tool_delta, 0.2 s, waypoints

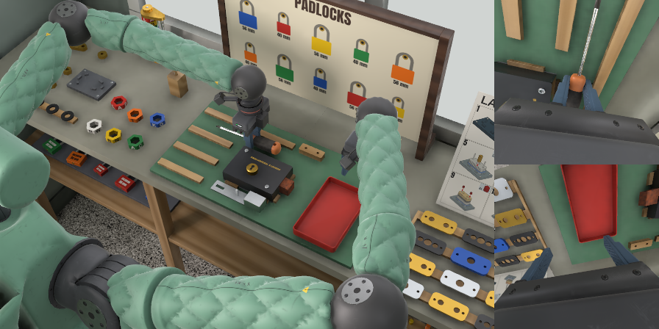R 205 1219 968, -2 100 1, -84 -3 54, 98. L -64 1326 1204, 0 100 0, 53 0 85, 26. Camera 1361, -5 76 64, 100 6 0

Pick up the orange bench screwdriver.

R499539482487501500495 L500499472500499500474
